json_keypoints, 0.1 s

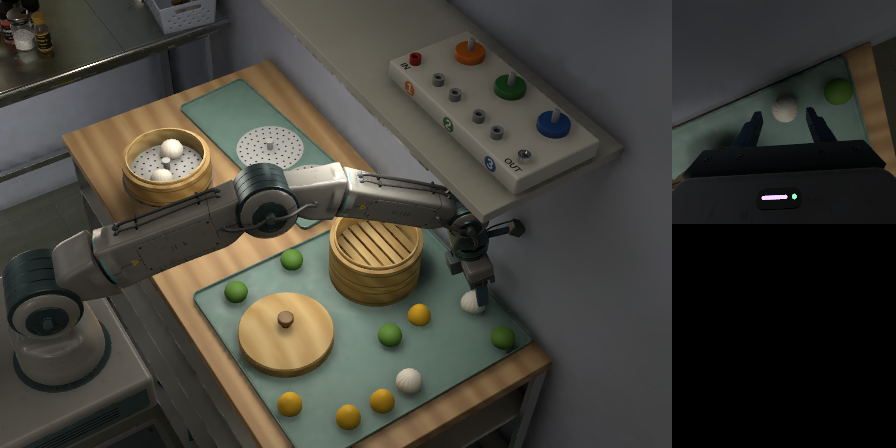R 780 -233 69, 22 -6 -97, -30 -95 -1, 62. Base. Camera -54 -1014 1442, 37 56 -74, 85 -53 2
{"arm": {"points": [754.1, -226.3, 185.6, 792.5, -193.8, 69.1, 767.9, -272.3, 68.2]}, "base": [0.0, 0.0, 0.000]}

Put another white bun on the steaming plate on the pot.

{"arm": {"points": [753.9, -226.6, 178.5, 792.6, -194.3, 62.0, 768.1, -272.8, 61.2]}}
